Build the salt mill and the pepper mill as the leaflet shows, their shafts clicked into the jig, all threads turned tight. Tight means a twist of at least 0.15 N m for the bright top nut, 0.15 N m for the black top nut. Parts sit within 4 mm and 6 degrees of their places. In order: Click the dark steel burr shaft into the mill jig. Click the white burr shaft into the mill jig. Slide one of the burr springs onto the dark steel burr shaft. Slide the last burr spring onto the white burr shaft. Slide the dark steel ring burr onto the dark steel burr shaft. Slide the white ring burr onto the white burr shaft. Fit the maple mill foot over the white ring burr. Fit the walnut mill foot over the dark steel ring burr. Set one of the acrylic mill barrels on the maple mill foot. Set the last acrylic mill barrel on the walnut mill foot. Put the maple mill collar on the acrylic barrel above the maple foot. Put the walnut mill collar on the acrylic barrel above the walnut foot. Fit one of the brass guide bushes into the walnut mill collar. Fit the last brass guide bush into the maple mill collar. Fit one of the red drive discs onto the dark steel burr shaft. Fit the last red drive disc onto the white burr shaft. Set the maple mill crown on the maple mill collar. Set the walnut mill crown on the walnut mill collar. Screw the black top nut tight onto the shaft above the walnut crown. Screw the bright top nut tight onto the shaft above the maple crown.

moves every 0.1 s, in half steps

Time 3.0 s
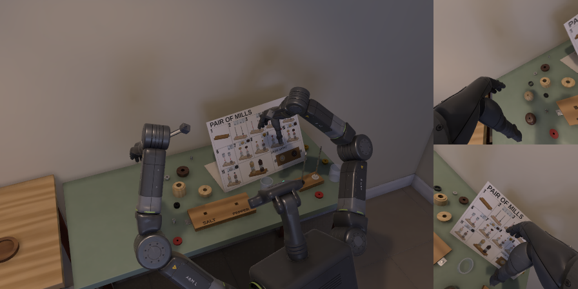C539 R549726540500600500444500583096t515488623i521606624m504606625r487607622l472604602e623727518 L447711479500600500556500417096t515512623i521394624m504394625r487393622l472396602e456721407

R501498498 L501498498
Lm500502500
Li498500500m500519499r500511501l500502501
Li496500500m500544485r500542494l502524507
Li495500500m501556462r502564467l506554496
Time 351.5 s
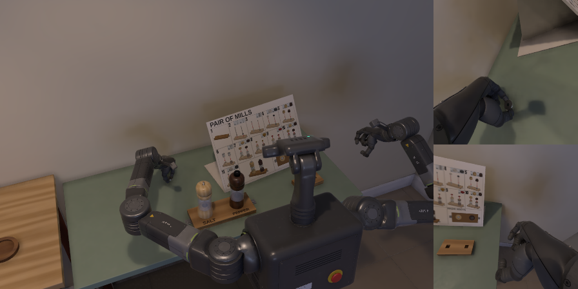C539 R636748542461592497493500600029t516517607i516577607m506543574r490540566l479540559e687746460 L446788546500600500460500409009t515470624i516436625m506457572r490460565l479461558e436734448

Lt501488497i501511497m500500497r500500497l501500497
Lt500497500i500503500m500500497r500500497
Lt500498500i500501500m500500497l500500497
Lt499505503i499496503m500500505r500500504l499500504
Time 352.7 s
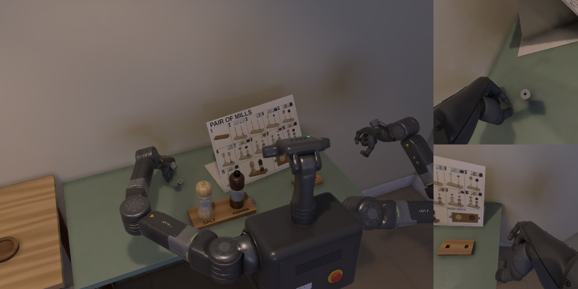C539 R636748542461592497493500600029t516517607i516577607m506543574r490540566l479540559e687746460 L446788546500600500460500409007t515469625i516439626m506457575r490460566l478461560e436734448

Lt500517500i499481499
Li500489500
hold
hold
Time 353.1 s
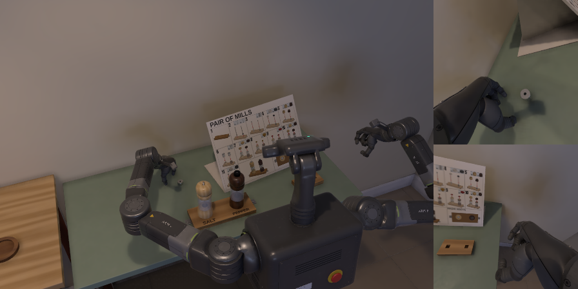C539 R636748542461592497493500600029t516517607i516577607m506543574r490540566l479540559e687746460 L446788546500600500460500409032t515485625i515421625m506457575r490460566l478461560e436734448

L498488498
L499478496
L498458498
L500450498
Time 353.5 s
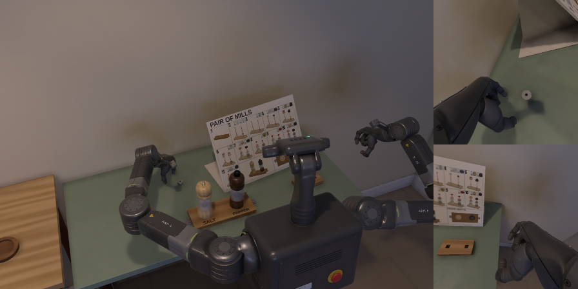C539 R636748542461592497493500600029t516517607i516577607m506543574r490540566l479540559e687746460 L446784546500600500460500409032t515486625i515421625m506457575r490460566l478461560e436733447

L500452498
L501466496
L498480498
L498490498
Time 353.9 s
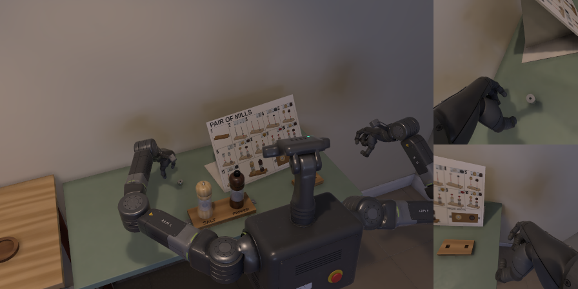C539 R636748542461592497493500600029t516517607i516577607m506543574r490540566l479540559e687746460 L447778546500600500460500409032t515486625i515421625m506457575r490460566l478461560e436730447

hold
hold
L509498494
L523498488
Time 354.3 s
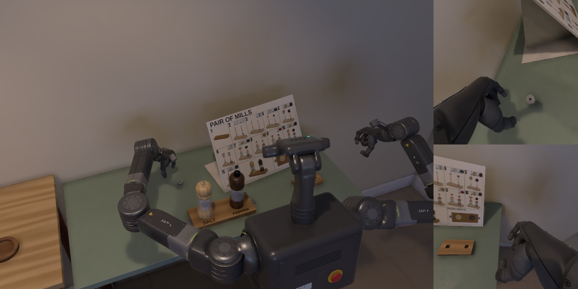C539 R636748542461592497493500600029t516517607i516577607m506543574r490540566l479540559e687746460 L448777545500600500460500409032t515486625i515421625m506457575r490460566l478461560e436730447

L540498479
L552498473
L549498476e489488480
L536498482
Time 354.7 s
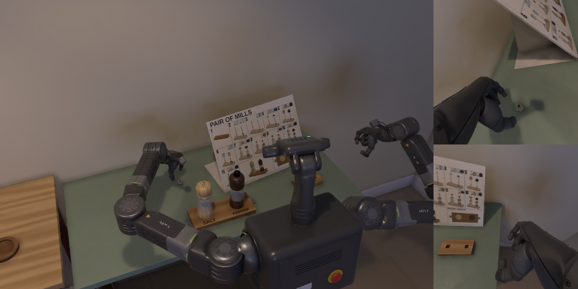C539 R636748542461592497493500600029t516517607i516577607m506543574r490540566l479540559e687746460 L456777542499600500460500409032t515486625i515421625m506457575r490460566l478461560e434729444

L518498489
hold
hold
hold
L501510496t500493500i500505500
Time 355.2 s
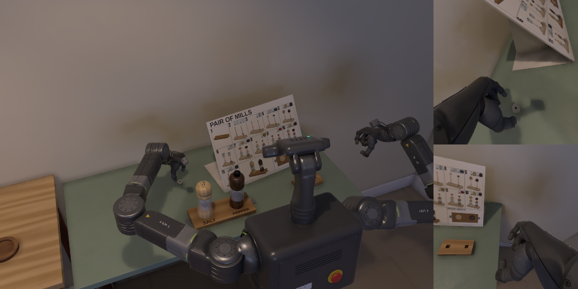C539 R636748542461592497493500600029t516517607i516577607m506543574r490540566l479540559e687746460 L458777541500600500460500409032t515486625i515421625m506457575r490460566l478461560e433728443

L503524496
L503540494t500493500i500505500
L503546494t500495500i500505500
L503540494t500495500i500505500
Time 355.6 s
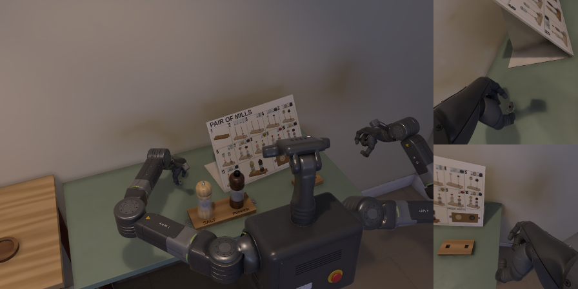C539 R636748542461592497493500600029t516517607i516577607m506543574r490540566l479540559e687746460 L459785540500600500459500409021t515478625i515427626m506457575r490460566l478461560e433731443

L503528496t500496500i500505500
L500512498t500495500i500505500
Lt500495500i500505500
Lt500495500i500505500
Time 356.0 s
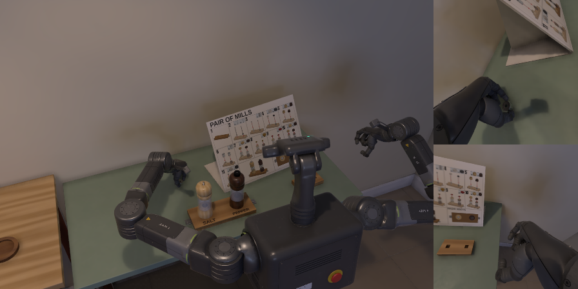C539 R636748542461592497493500600029t516517607i516577607m506543574r490540566l479540559e687746460 L459788540500600500460500409012t515472625i516433626m506457574r490460566l478461560e433733443

Lt500495500i500505500
Lt500495500i500506500
Lt500498499i500502499
Lt500493498i500507498m500500498r500500499l501500499
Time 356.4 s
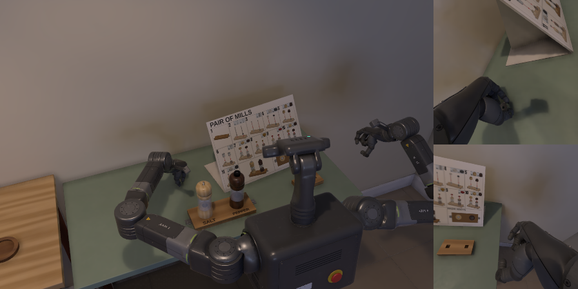C539 R636748542461592497493500600029t516517607i516577607m506543574r490540566l479540559e687746460 L459788540500600500460500409006t515468624i516438625m506457574r490460566l478461560e433733443

Lt500493498i500506498m500500497r500500497l501500497
hold
Lt500502501i500498501m500500501r500500501l500500501
Lt500500501i500500501
Li500500501
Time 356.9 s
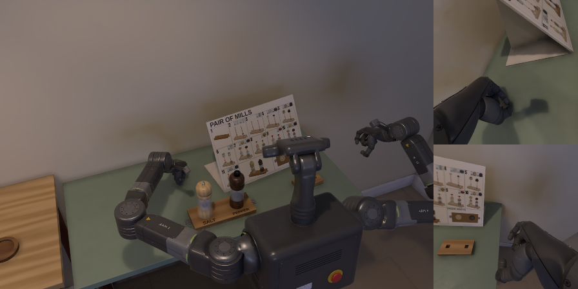C539 R636748542461592497493500600029t516517607i516577607m506543574r490540566l479540559e687746460 L459788540500600500460500409000t515464624i516441625m506457573r491460565l479461559e433733443

Lt500497501i500503501m500500501
Lt500496500i500503500
Lt499496500i500504500
Lt500495500i501506500
